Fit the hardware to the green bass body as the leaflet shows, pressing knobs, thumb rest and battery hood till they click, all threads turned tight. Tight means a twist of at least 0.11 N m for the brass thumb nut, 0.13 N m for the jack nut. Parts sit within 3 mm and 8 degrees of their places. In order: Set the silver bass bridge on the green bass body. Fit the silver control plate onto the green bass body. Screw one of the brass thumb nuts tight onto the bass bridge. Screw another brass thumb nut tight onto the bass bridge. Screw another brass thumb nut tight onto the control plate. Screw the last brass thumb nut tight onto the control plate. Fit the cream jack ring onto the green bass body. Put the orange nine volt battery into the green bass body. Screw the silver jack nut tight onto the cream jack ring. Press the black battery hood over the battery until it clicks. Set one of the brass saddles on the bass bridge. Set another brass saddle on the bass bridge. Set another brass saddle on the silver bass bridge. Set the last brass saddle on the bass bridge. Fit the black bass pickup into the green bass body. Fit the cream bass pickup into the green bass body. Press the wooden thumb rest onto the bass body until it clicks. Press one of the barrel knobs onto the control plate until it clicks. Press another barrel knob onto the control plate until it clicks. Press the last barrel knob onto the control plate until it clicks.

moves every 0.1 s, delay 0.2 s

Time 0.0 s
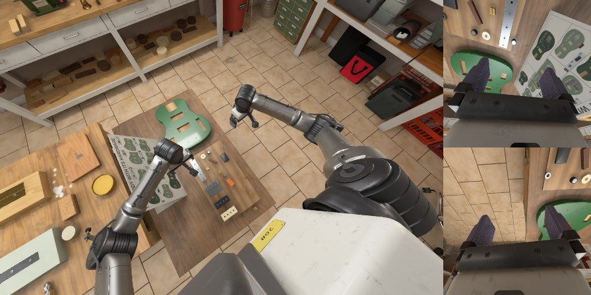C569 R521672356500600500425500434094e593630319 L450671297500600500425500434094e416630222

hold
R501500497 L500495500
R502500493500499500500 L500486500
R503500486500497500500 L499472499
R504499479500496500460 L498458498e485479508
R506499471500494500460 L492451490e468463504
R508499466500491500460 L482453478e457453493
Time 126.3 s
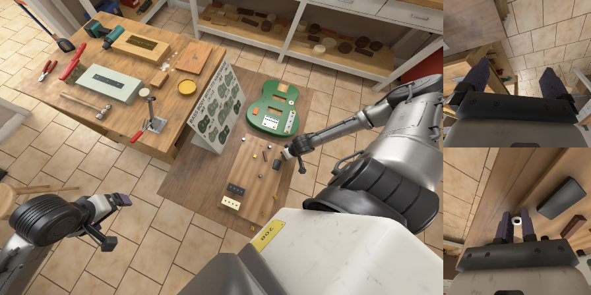C569 R585696313500600501407500462018e629583319 L411627247500600500425500434094e382592172

R510474546499491500500
R512485555500488500500
R513493558500485500500
R513496559500483500500
R513498558500482500500
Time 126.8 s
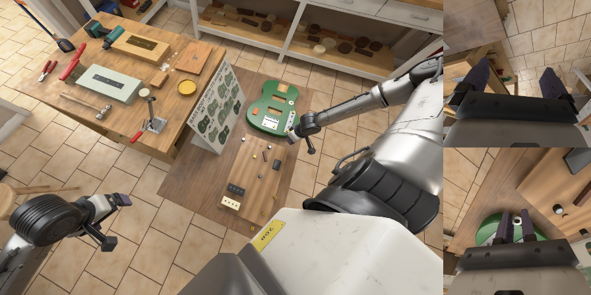C569 R590684335500600500415500448018e627566323 L412627247500600500425500434094e382592172

R513499558501481500500
R512499557501481500500
R513498557500481500500
R513499558500482500500
R513500558501483499500
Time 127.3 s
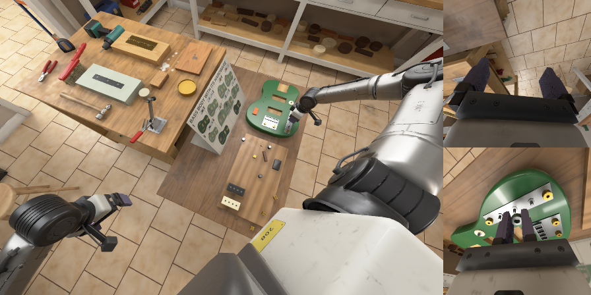C569 R597683367500600500437500423018e627573323 L412627247500600500425500434094e382592172

R512503556501485499500e479547507
R511507550500488499500
R507512535500492499500
R503515518500495499500
R501511507
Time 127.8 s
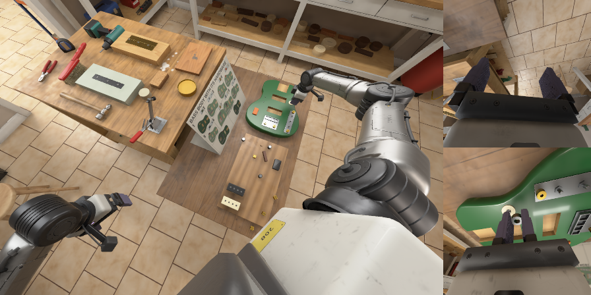C569 R603684396499600500459499409018e619596325 L412627247500600500425500434094e382592172

hold
hold
R501500500
hold
hold
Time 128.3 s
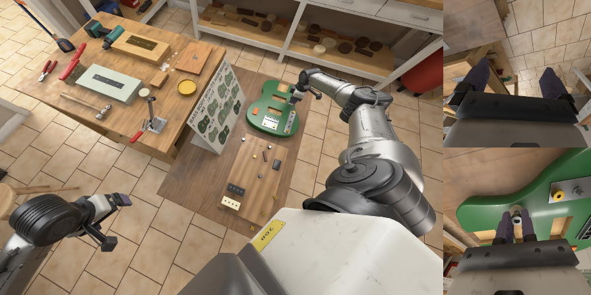C569 R604687399500600500462500408018e612603327 L412627247500600500425500434094e382592172

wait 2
R500502500
R500505500
R500506500501500500500
R500505500
R500505500
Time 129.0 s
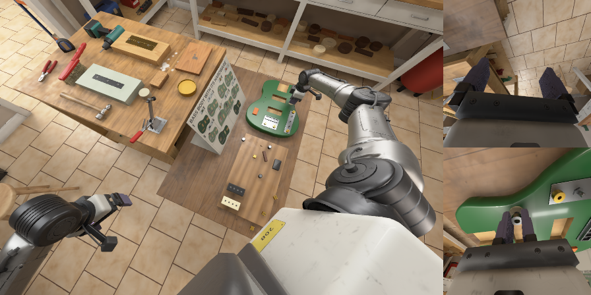C569 R604688399500600500462500408018e611604327 L412627247500600500425500434094e382592172

R500505500
hold
R500500500
hold
hold
hold
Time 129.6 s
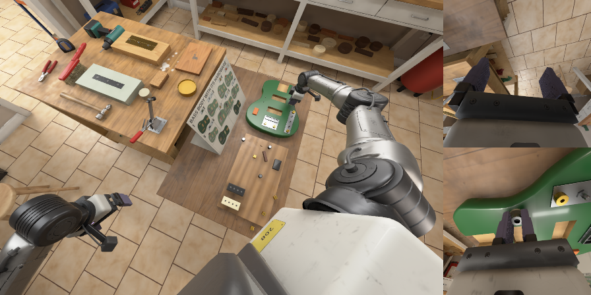C569 R604690399500600501462500408018e611605327 L411627247500600500425500434094e382592172

hold
hold
R500500500500523500500
R500500500500542500510
R500500500500531500504
R500500500500512500500
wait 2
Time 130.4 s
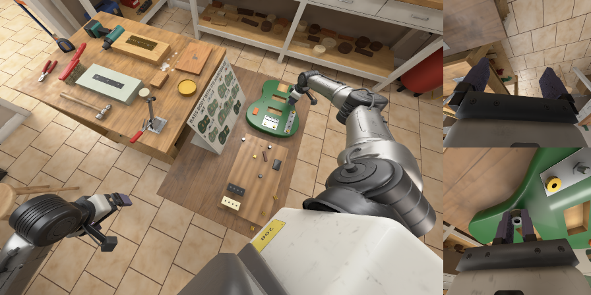C569 R604690399500600501429500429018e611605327 L411627247500600500425500434094e382592172

hold
R499500501
R495500508
R490500513499499500500
R489500509
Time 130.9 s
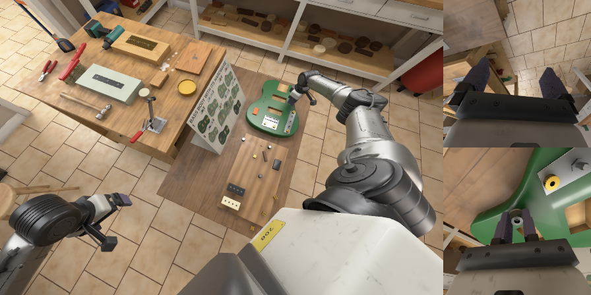C569 R604690399500600501428500431022e610605327 L412627247500600500425500434094e382592172

R495499499500500500500
R511500483
R524501473
R521502479
R509501497
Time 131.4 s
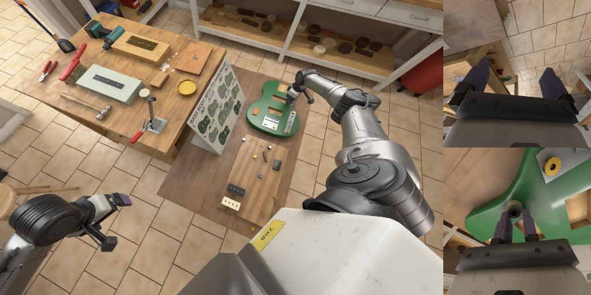C569 R602690400500600500428500430022e609606327 L411627247500600500425500434094e382592171

R489499518
R476499527
R480499520
R491499503
R511500483
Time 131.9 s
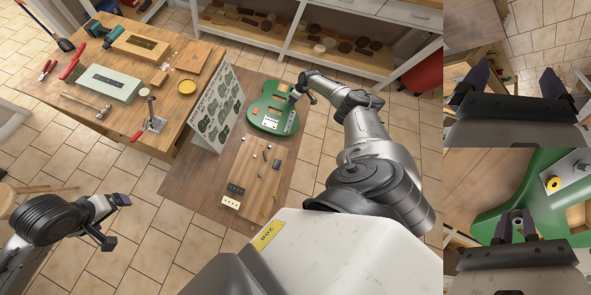C570 R603691400500600499428499430022e607607328 L411627247500600500425500434094e382592172

R524501473
R521501480
R509501497
R489500517
R476500527
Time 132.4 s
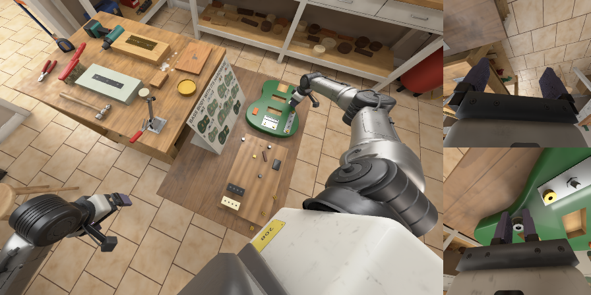C570 R607690395500600500428500430022e614603325 L412627247500600500425500434094e381592172

R479499521
R491498504
R511500483e523488491
R525501473
R521502480
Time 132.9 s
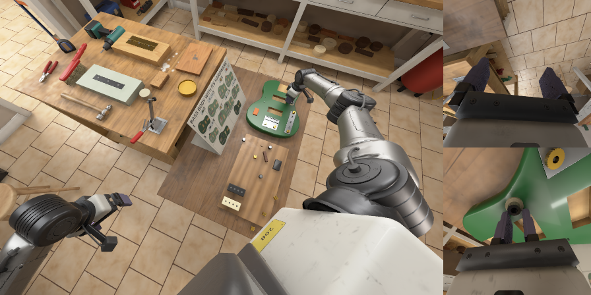C569 R600690402500600500428500430022e606608328 L411627247500600500425500434094e382592172

R508500499
R488499518
R476499527
R479499520
R491499503
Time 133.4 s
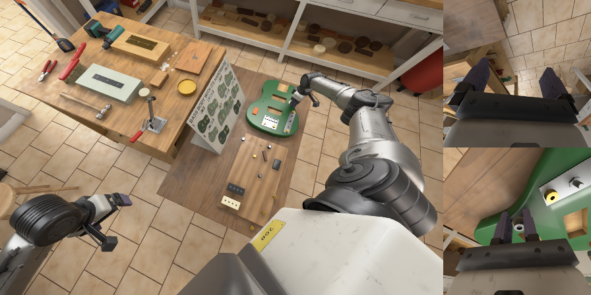C570 R606691397500600499428499430022e611605326 L412627247500600500425500434094e382592172

R511501483
R525501473
R521501480
R508500498
R488500518
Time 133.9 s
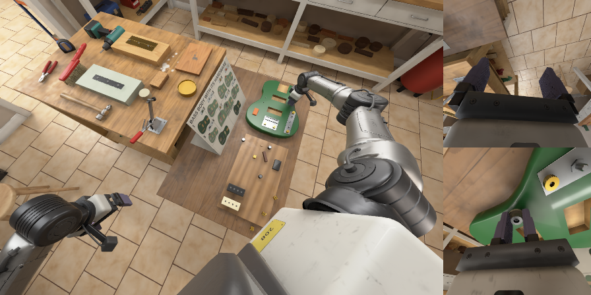C569 R605691396500600500428500430022e613605325 L412627247500600500425500434094e382592172

R476500527
R480499520
R491499503
R511500483
R524501473
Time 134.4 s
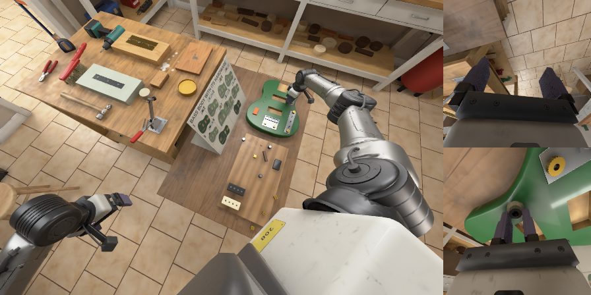C569 R601691402499600500428499430022e605608329 L411627247500600500425500434094e382592172

R521501480
R508501497
R489500518
R476500528
R480499520
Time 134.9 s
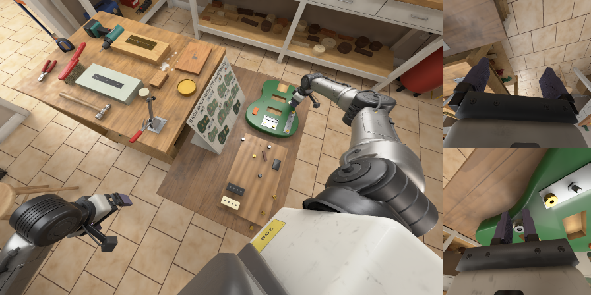C570 R608691395500600500428500430022e614604325 L412627247500600500425500434094e381592172

R491498503
R511500484e524488491
R524501473
R521501480
R509500497
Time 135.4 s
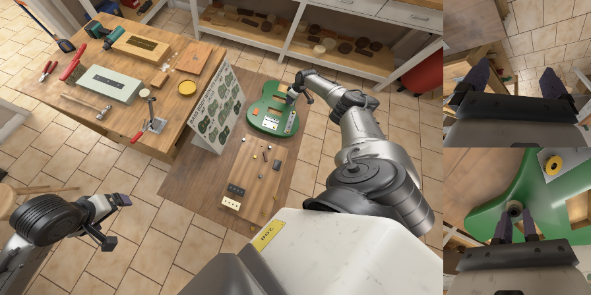C569 R602690400500600500428500430022e609607327 L411627247500600500425500434094e382592172

R489500517
R476500527
R479499521
R491499504
R511501483
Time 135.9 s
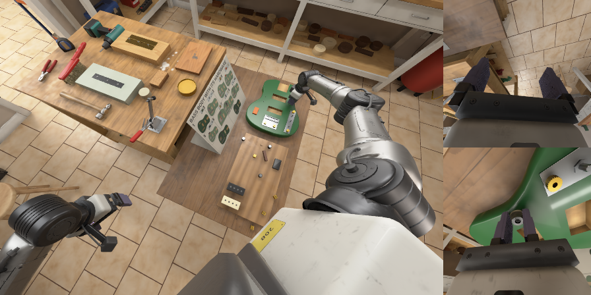C570 R603691400500600499428499430023e607607328 L411627247500600500425500434094e382592172

R524501473
R521501481
R508500498
R488500517
R477500528
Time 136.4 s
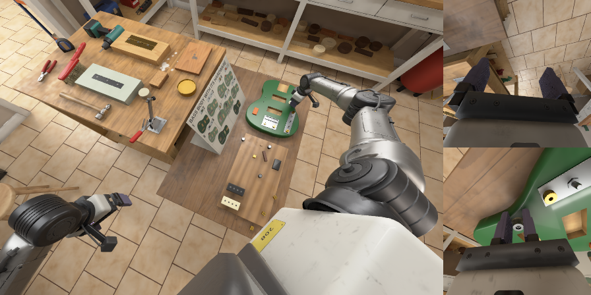C570 R607691395500600500428500430022e614604325 L412627247500600500425500434094e381591172

R479499521
R491498504
R511500484
R524501473
R521501480
